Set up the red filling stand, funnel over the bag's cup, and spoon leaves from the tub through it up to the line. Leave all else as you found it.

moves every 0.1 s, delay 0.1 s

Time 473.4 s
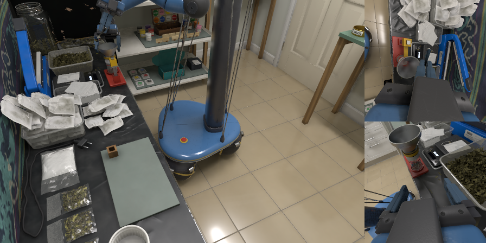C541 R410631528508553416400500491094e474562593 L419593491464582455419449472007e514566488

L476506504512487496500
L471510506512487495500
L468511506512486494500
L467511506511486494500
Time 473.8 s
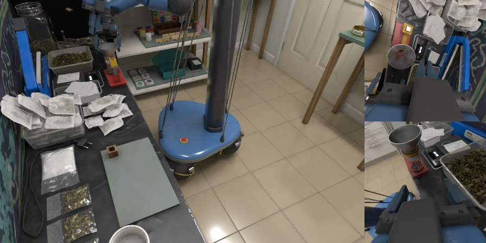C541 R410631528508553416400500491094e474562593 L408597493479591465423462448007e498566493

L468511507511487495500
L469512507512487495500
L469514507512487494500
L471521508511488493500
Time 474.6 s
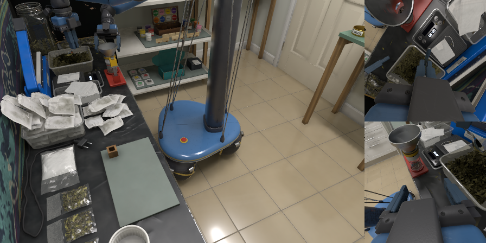C541 R410631528508553416400500491094e474562593 L383617499508599492445498417007e460553496

L487530509502499501500
L487526509502500504500
L486524510503501505500
L484518511504500508500
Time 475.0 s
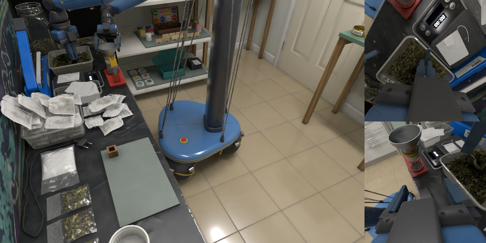C541 R410631528508553416400500491094e474562593 L377630503507600496446500416007e450546497

L482512511506500511500
L483509510508500512500
L485508510508500513500
L489506507509500515500
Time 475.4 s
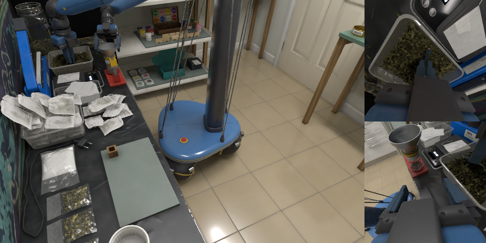C541 R410631528508553416400500491094e474562593 L370635508491599506446500416007e448544497

L494502504510500516500
L498496501510500515500
L501491500508500513500
L503486498506500510500
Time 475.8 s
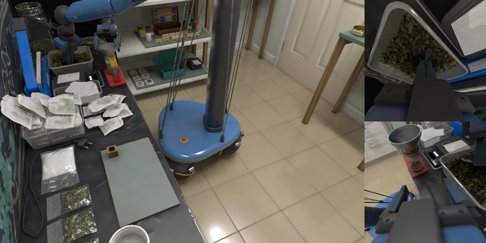C541 R410631528508553416400500491094e474562593 L368635509470593519447500416007e459553494

L504480498505501508500
L508472496504501505500
L513466493502500503500
L523465491501501501500
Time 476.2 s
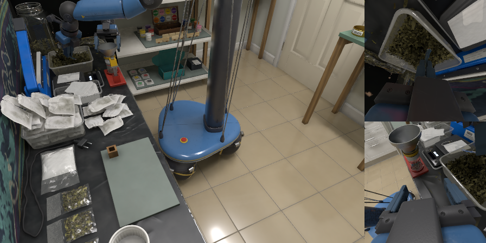C541 R410631528508553416400500491094e474562593 L370625508460588526446500416007e471559492

L534467490500503500500
L541469489500504499500
L543471488499504499500
L546477486499505498500
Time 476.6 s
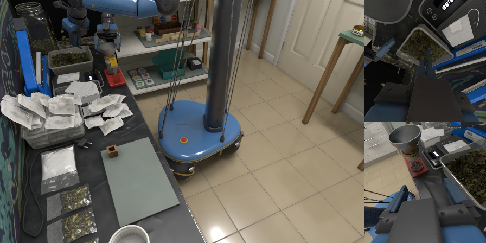C541 R410631528508553416400500491094e474562593 L385610503460588528443500418007e486564490

L548484485499506498500
L549493485499506498500
L550499484498507497500
L550501484498507497500
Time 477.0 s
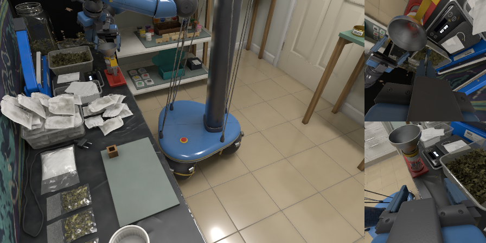C541 R410631528508553416400500491094e474562593 L406604497465589529436499423007e503566490

L548502484498506497500
L543502486499504498500
L535502489498502499500
L523500492494503500500
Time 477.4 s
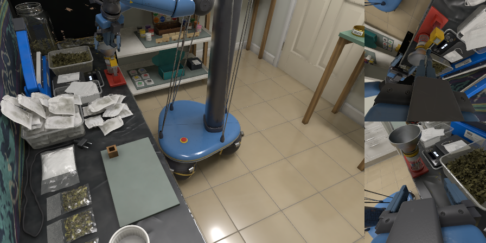C541 R410631528508553416400500491094e474562593 L426604490469590530430500429007e518565494

L511498494489505501500
L503496496485507502500
L499495497483507502500
L498494498483507502500
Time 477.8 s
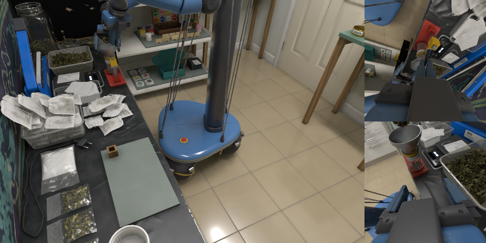C541 R410631528508553416400500491094e474562593 L430603488469594516425486436007e525564495

L497494499483507503500
L498494500483507503500
L498494500483507503500
L498494501483507503500
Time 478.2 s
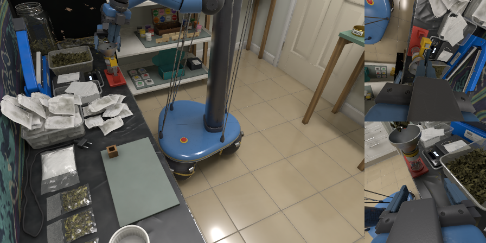C541 R410631528508553416400500491094e474562593 L429601488466594494419467451007e527564491

L498495502483507503500
L498495502483508503500
L499495502483508502500
L499495503483507502500
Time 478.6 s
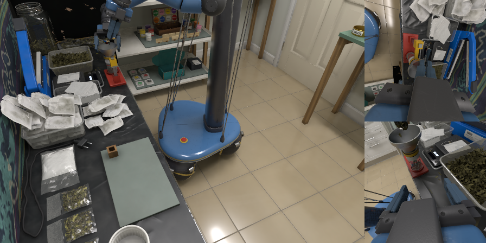C541 R410631528508553416400500491094e474562593 L428598488460588474417453471007e528563486

L499495504484507503500
L499495505484507503500
L499496505483507503500
L499496505483507503500
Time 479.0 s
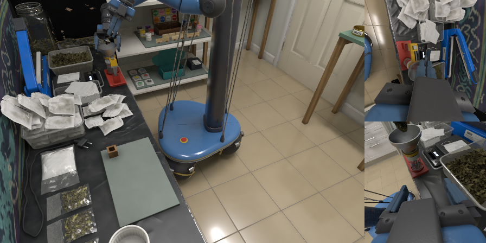C541 R410631528508553416400500491094e474562593 L428596490453577458417445493007e527563482

L500496505485507502500
L500497504488505502500
L500499503492503501500
L500499502496502500500
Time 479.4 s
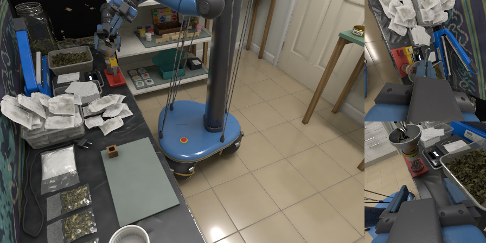C541 R410631528508553416400500491094e474562593 L428595492446565447419443512007e525563478

hold
hold
hold
hold
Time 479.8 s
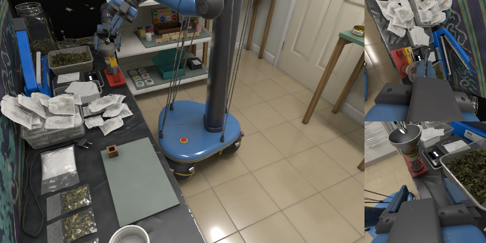C541 R410631528508553416400500491094e474562593 L428595492445564447419443514007e525563478

hold
hold
hold
L500500500500499500500
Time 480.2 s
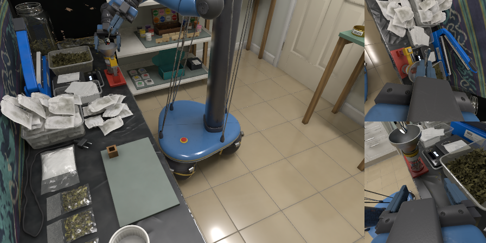C541 R410631528508553416400500491094e474562593 L428595492445564447419443514007e525563478

L499499499502497500500
L497499499506495500500
L495498499509491499500
L493497500511488498500
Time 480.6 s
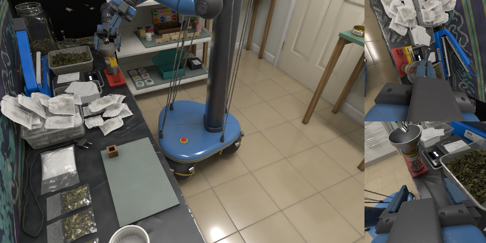C541 R410631528508553416400500491094e474562593 L427595492449568447418443506007e524564479

L492496500513487498500
L492497500514487498500
L492498501513487498500
L491498502513487497500
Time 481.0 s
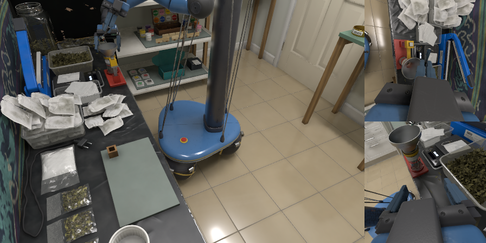C541 R410631528508553416400500491094e474562593 L423594492461579453418447479007e517565485

L487502504513486496500
L481507506512486496500
L477511509512487495500
L476512510512487494500
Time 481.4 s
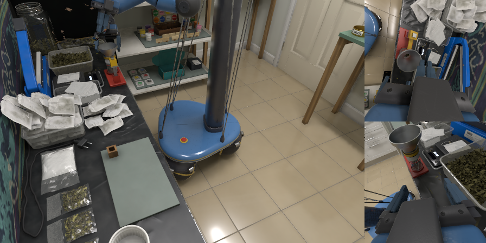C541 R410631528508553416400499491094e474562593 L416596494475589462422458453007e506566491

L476511510512486494500
L476511510512486494500
L476512510512487494500
L476515511512487494500
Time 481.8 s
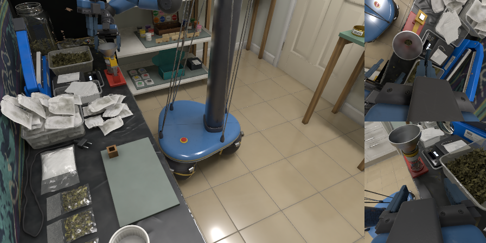C541 R410631528508553416400500491094e474562593 L406601499491597476431476431007e489564495

L477524511511488493500
L479533510509489492500
L482539510507492493500
L485540510506495495500
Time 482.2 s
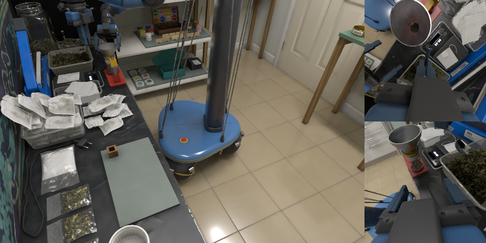C541 R410631528508553416400500491094e474562593 L396613503506599490443495418007e473560496

L486536510504497499500
L487530509502499502500
L486525510502501504500
L485521511503501506500
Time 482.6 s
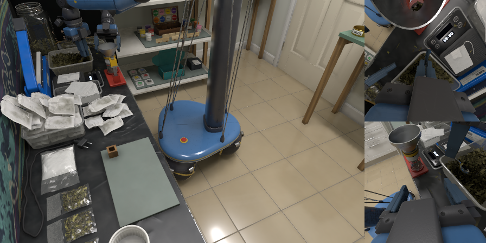C541 R410631528508553416400500491094e474562593 L390628507508600495447500415007e463555498

L483516511505500509500
L482511511507500511500
L484509510508500513500
L487507509509500514500
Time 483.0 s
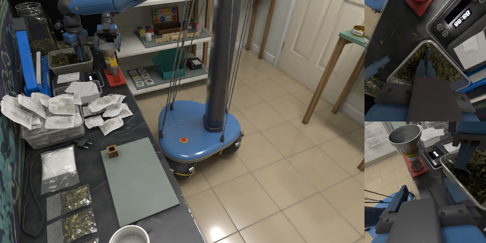C541 R410631528508553416400500491094e474562593 L382635512494600504446500416007e461554498

L491504506509500515500
L495500503510500516500
L499495500509500515500
L502488499508500512500
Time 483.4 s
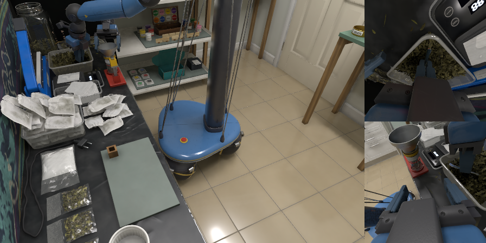C541 R410631528508553416400500491094e474562593 L379636514472594518447500416007e470558495

L504482498506500509500
L506477496504500507500
L509470494502501504500
L514463490501501502500
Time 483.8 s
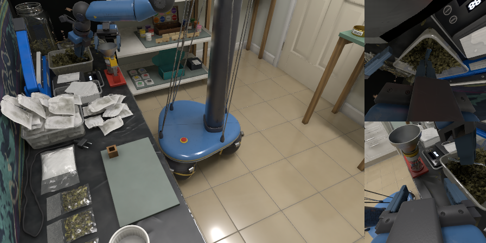C541 R410631528508553416400500491094e474562593 L380629513461589525447500416007e481563493

L520460483501502501500
L526461477500504499500
L533467474499506498500
L539474475499507498500
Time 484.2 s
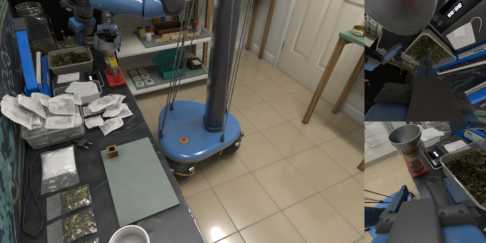C541 R410631528508553416400500491094e474562593 L390610505461588527443500418007e492565491

L544485478499507498500
L548494481498507497500
L551500483498507497500
L550502484498507497500
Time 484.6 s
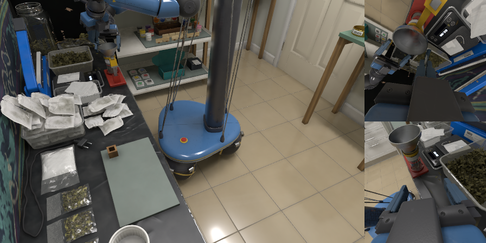C541 R410631528508553416400500491094e474562593 L410604496466589529434500425007e505566491

L545502485499505498500
L538501487498503499500
L527500491494503500500
L515498494490504501500
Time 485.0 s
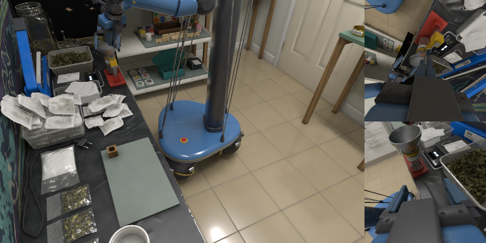C541 R410631528508553416400500491094e474562593 L428604489469591529429498429007e520565495

L506497495486506501500
L500495497484507502500
L497494498483507503500
L497494499483507503500
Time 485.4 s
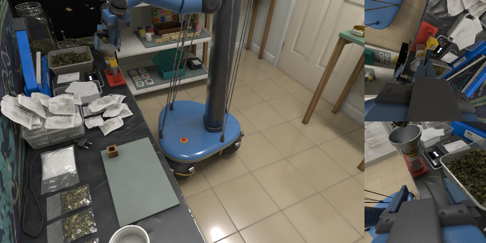C541 R410631528508553416400500491094e474562593 L430603488468594511424482438007e525564495

L498494500483507503500
L498494500483508503500
L498494501483508502500
L498495501483507502500
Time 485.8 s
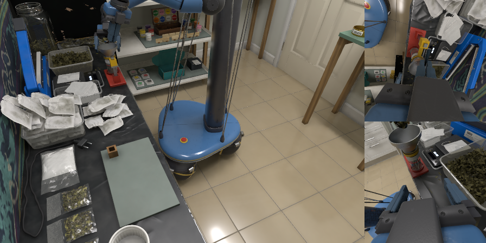C541 R410631528508553416400500491094e474562593 L429600488465593493419466452007e528563491

L498495502483507503500
L499495503483507503500
L499494503483507503500
L499495504482507503500
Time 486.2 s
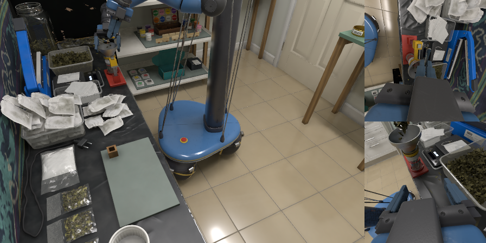C541 R410631528508553416400500491094e474562593 L428598489459586471416451475007e528563486

L499495504483507503500
L499496505483508502500
L499496505483507502500
L500497505484507503500
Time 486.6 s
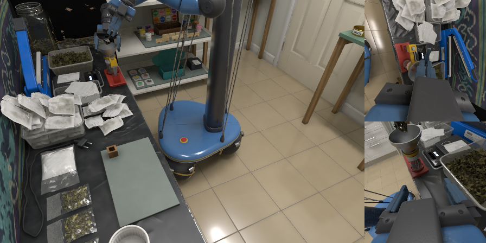C541 R410631528508553416400500491094e474562593 L428596491451574454417444499007e527563481

L500497504488505502500
L500498503492503501500
L500499502496502501500
hold
